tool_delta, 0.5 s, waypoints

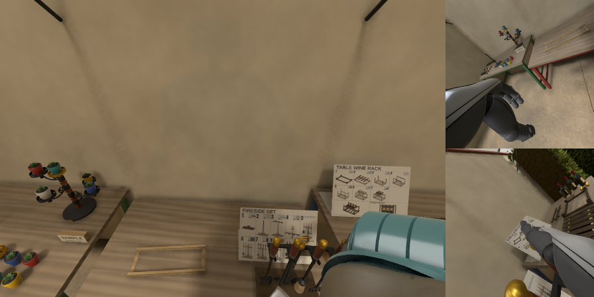R 411 642 419, -22 0 98, 98 0 22, 28, tips 58 102 74, 27 142 99, 5 149 106. L -373 723 -299, 0 100 0, 65 0 -76, 49, tips 15 -15 124, 21 -79 126, 4 -79 125. Base. Head -41 33. Camera 1706, 0 54 84, 100 0 0

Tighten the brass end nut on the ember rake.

R500500500500500500472t505495504i496440507m500438507 L500500499500500500500t500501500i500500500m500500500 B500500500 E500500
